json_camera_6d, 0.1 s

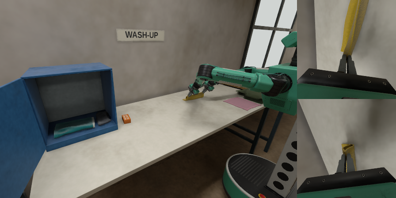R 611 -79 1570, -28 60 75, 43 78 -46, 4. L 424 -38 1477, -27 60 75, 42 78 -47, 4. Base. Camera 607, 0 -92 -38
{"right": {"position": [0.611, -0.079, 1.570], "rotation": [0.861, -0.190, 0.472, 0.426, 0.777, -0.464], "gripper": 0.004}, "left": {"position": [0.424, -0.038, 1.477], "rotation": [0.867, -0.189, 0.461, 0.420, 0.776, -0.470], "gripper": 0.004}, "base": [0.000, 0.000, 0.000]}

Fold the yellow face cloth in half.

{"right": {"position": [0.619, -0.061, 1.563], "rotation": [0.861, -0.192, 0.471, 0.420, 0.790, -0.446], "gripper": 0.002}, "left": {"position": [0.431, -0.020, 1.470], "rotation": [0.867, -0.186, 0.463, 0.410, 0.795, -0.448], "gripper": 0.001}, "base": [0.000, 0.000, 0.000]}
